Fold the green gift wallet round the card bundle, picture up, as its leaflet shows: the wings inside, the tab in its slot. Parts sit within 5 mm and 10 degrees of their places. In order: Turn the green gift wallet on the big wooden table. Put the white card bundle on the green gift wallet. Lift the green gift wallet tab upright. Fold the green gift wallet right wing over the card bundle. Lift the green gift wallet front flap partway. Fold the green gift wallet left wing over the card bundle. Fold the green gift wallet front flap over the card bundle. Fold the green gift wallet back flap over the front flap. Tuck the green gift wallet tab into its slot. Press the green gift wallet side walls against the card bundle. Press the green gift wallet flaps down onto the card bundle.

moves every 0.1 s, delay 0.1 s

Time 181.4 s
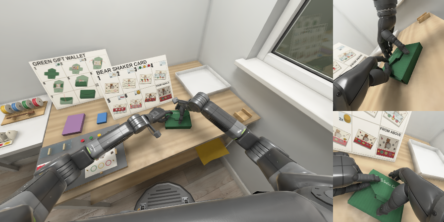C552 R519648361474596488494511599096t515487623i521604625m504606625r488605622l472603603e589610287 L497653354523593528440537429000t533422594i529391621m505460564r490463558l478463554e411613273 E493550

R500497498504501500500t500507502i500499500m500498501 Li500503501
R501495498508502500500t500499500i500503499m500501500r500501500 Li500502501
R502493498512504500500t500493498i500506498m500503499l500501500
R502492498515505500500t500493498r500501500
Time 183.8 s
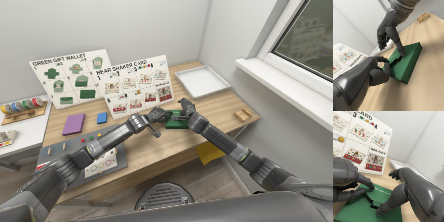C552 R521643364475588539507461592096t515487623i521606624m504606625r488607621l473603603e591619271 L497653354523593528440537429000t533422594i529390621m505460564r490463558l478463554e411613274 E493550

hold
hold
hold
R500500501
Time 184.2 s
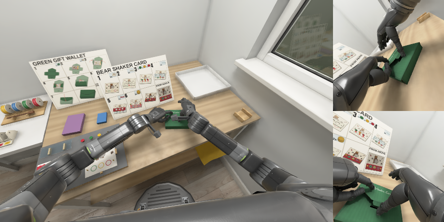C552 R521643364475588540508461592096t515488623i521606624m504606625r488607621l473603603e591619270 L497653354523593528440537429000t533422594i529390621m505460564r490463558l478463554e411613274 E493550

R499500503
R499500504 L500500499
R499500503t500503501 L500501499
R500500502
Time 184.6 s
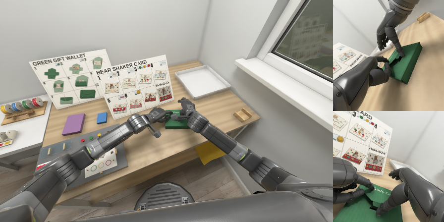C552 R520643365475588539508461592096t515486622i521606624m504606625r488607621l473603603e590619271 L497653354523593528440537429000t533422594i529390621m505460564r490463558l478463554e411613274 E493550

Li500501500
hold
Rt499505501
Li500502501
Rt499506502
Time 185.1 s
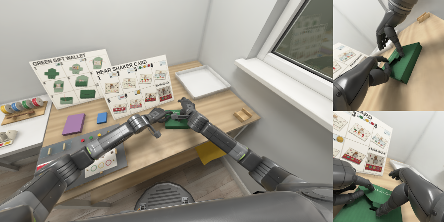C552 R521643365475589539507461592096t515486622i521606624m504606625r488607621l472603603e590619272 L497653354524593529440537429000t533422594i528389621m505460564r490463558l478463554e411613273 E493550

Li501503501
Rt499506502
hold
Li501503501
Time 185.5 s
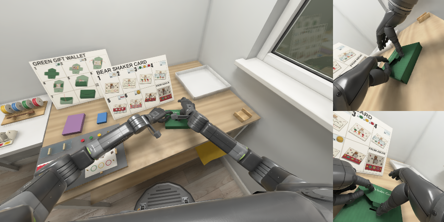C552 R521643365475589539508461592096t515488623i521606624m504606625r488607621l472603603e590619272 L497653354524593529440537429000t533422594i528389621m505460564r490463558l478463554e411613273 E493550

hold
Li501504501
hold
R499501500498500500500 Li501504502
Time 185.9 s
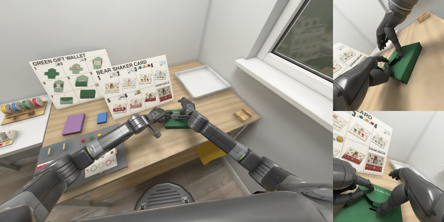C552 R521643365475589539508461592096t515488623i521606624m504606625r488607621l472603603e590619272 L497653354524593529440537429000t533422594i529390621m505460564r490463558l478463554e411613273 E493550

R499503501494498500500 Li501504502
R498505502490497499500
R499507503487496499500
R498508503485496499500t499502500
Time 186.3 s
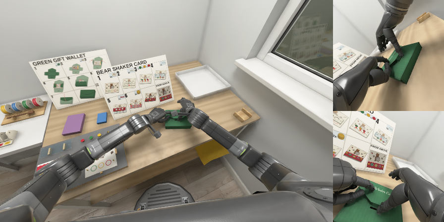C552 R520644365475592529505471596096t515490624i521606624m504606625r488607621l472603603e591618275 L497653354523593528440537429000t533422594i529392622m505460564r490463558l478463554e411613273 E493550

R498508502485496499500 Li500501500
R498508500484496499500t499500500
R498509499484496499500t499499500
R498508499486496500500t499498499 Li499500500
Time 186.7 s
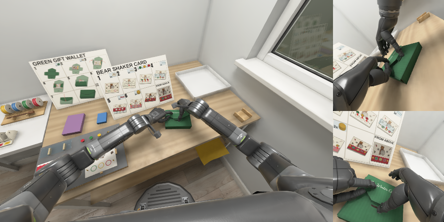C552 R519648365474596506499494600096t516491624i521606624m504606625r488607621l472603603e590613283 L497653354523593528440537429000t533422594i529392622m505460564r490463558l478463554e411613273 E493550

R498506499489496500500t498498499
R498503497493498500500t499503500i500497501m500495500r500495500l500498501
R499500495497499500500t499503501e501496503 Li499500500
R500498493r500496500 Li500499500
